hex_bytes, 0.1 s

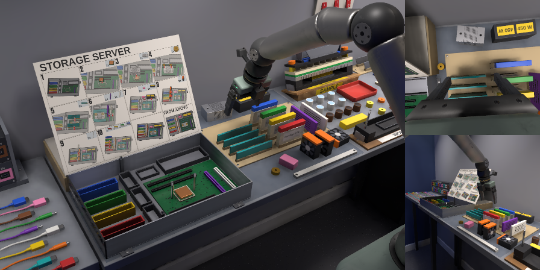R 154 714 1179, -15 95 28, 85 -2 53, 102. Camera 825, 2 57 82, 100 -4 0

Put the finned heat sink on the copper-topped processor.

8EF8158897F081688B057
